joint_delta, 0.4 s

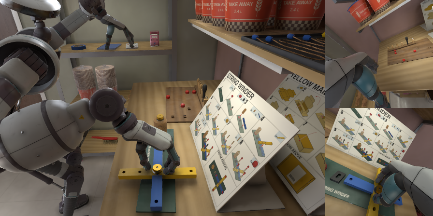R joints -29 57 73 121 62 -74 31, 427 -714 967, 1 1 -100, 85 -52 1, 39, tips 21 29 154, 34 88 155, 9 87 154. L joints 148 38 -81 134 87 -97 96, 508 15 1203, 0 0 -100, -100 0 0, 119, tips 21 14 152, 30 -130 154, 6 -130 154. Torso joints 397. Camera 270 -1134 1406, 35 81 -47, 91 -41 -2

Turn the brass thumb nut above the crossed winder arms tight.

R499498502499504500488499t500501500i500498500m500501500
